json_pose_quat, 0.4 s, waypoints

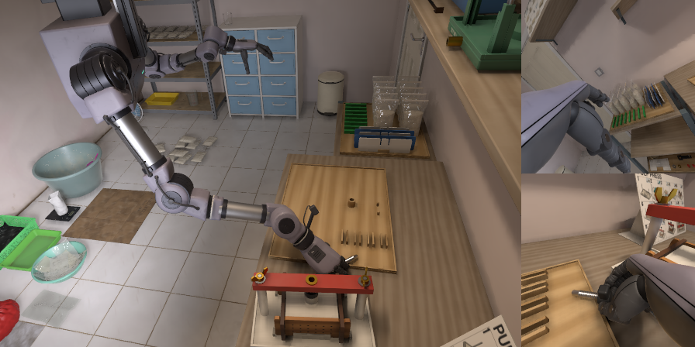R 593 -469 35, 48 22 -85, 40 -91 -1, 18, tips 14 31 123, 22 64 125, 5 64 124, -11 40 62, -27 37 56. L 499 380 347, 43 0 -90, -90 0 -43, 96, tips 15 12 123, 26 -105 124, 5 -106 125, -16 -106 122, -40 -102 103. Base. Camera 345 -1078 872, 6 79 -61, 99 -14 -8
{"right": {"position": [0.593, -0.469, 0.035], "rotation": [0.062, -0.941, -0.197, -0.268], "gripper": 0.018, "thumb": [0.014, 0.031, 0.123], "index": [0.022, 0.064, 0.125], "middle": [0.005, 0.064, 0.124], "ring": [-0.011, 0.040, 0.062], "little": [-0.027, 0.037, 0.056]}, "left": {"position": [0.499, 0.380, 0.347], "rotation": [0.155, -0.689, 0.691, -0.153], "gripper": 0.096, "thumb": [0.015, 0.012, 0.123], "index": [0.026, -0.105, 0.124], "middle": [0.005, -0.106, 0.125], "ring": [-0.016, -0.106, 0.122], "little": [-0.040, -0.102, 0.103]}, "base": [0.000, 0.000, 0.000]}

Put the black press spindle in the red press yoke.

{"right": {"position": [0.593, -0.469, 0.040], "rotation": [0.062, -0.941, -0.197, -0.267], "gripper": 0.003, "thumb": [0.019, 0.057, 0.113], "index": [0.020, 0.048, 0.120], "middle": [0.005, 0.050, 0.119], "ring": [-0.011, 0.041, 0.057], "little": [-0.027, 0.039, 0.052]}}
